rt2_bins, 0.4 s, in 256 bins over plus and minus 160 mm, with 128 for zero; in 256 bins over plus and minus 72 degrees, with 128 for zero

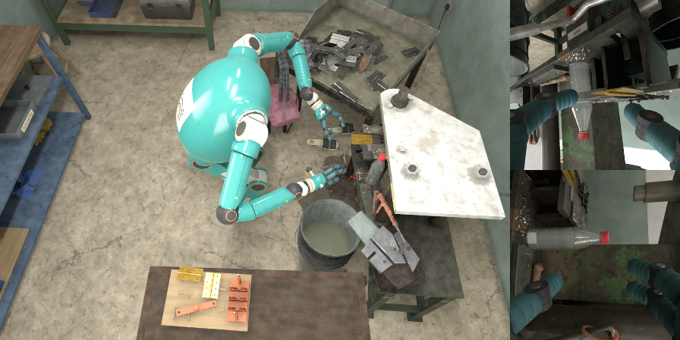R 441 -318 741, 92 34 -18, 17 6 98, 60, tips 0 -39 145, 12 38 147, -12 37 146. L 518 -10 662, 59 -65 -48, 78 61 14, 68, tips 0 36 146, 12 -23 147, -12 -74 147. Base. Camera 10 -1122 2167, 4 52 -85, 99 -11 -2

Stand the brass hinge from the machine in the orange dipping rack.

0 128 128 128 128 128 128 135 128 128 128 128 128 128 128 128 128 135 131 125 152 90 99 163 128 121 127 128 133 126 128 136 129 128 128 128
